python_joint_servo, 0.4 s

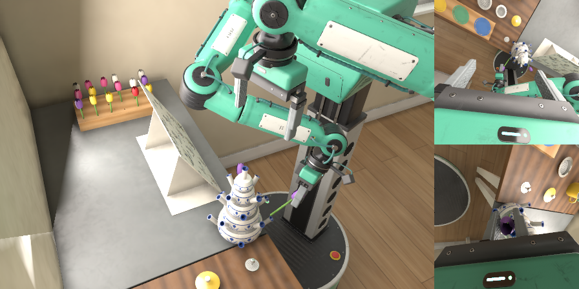R joints 74 -16 -115 104 51 -91 27, 322 171 983, 40 -3 -92, 90 21 39, 24. L joints 116 40 -89 100 -67 103 -117, 541 181 1419, 1 -1 -100, 0 -100 1, 110. Torso joints 833. Base. Camera 980 517 1862, -50 -52 -69, -73 68 2
right.servo_j([1.288, -0.285, -2.010, 1.816, 0.897, -1.588, 0.478])
right.gripper.move(0.024)
left.servo_j([2.031, 0.694, -1.555, 1.746, -1.166, 1.798, -2.039])
left.gripper.move(0.110)
torso.move(0.833)
base.move(0.000, 0.000, 0.000)

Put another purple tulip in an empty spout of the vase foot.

right.servo_j([1.143, -0.288, -2.054, 1.806, 0.781, -1.644, 0.501])
right.gripper.move(0.023)
left.servo_j([2.030, 0.695, -1.556, 1.746, -1.167, 1.797, -2.040])
